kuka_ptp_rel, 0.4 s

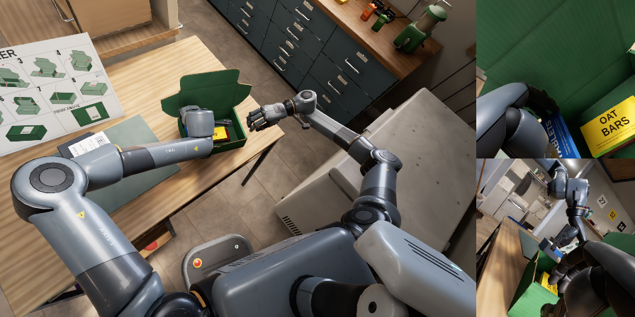R joints 37 66 -56 73 -25 69 72, 545 -217 899, 3 54 -84, 5 84 54, 26, tips 17 25 123, 25 68 124, 6 68 125, -14 68 121. L joints 91 49 -101 111 50 -62 97, 594 17 921, -1 0 -100, -100 2 1, 73, tips 17 -4 124, 28 -93 125, 6 -93 124, -17 -93 121. Torso joints 631. Base. Camera 172 162 1645, 32 -32 -89, -35 -91 20

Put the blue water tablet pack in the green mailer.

R: PTP_REL {A1 0.08, A2 0.07, A3 0.01, A4 0.11, A5 -0.01, A6 -0.04, A7 0.14}
L: PTP_REL {A1 -1.52, A2 -15.05, A3 -0.54, A4 -11.65, A5 -0.68, A6 -1.05, A7 4.01}
L: GRIP(57.9)
SET_torso({t1 -1.0})
